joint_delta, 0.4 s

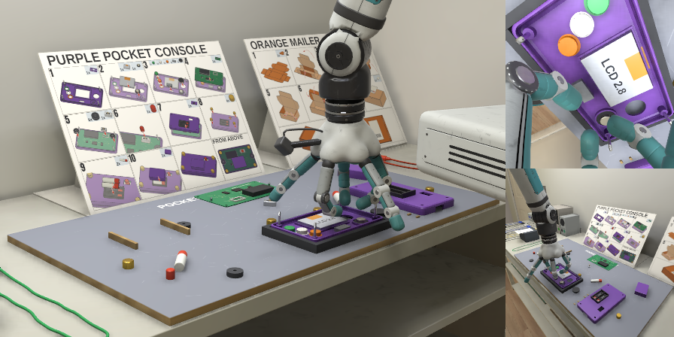R joints -32 24 135 -14 23 111, 377 168 52, 3 -9 -100, 39 -92 10, 33, tips 0 -25 132, 112 -36 130, 15 20 133, -14 20 133, -113 -37 129. Torso joints 709. Base. Camera -617 859 424, 86 -45 -25, -46 -89 2

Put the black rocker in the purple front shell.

R598478505561502037502t500499500i500500500m501501500r500501500l500500500 B500500500
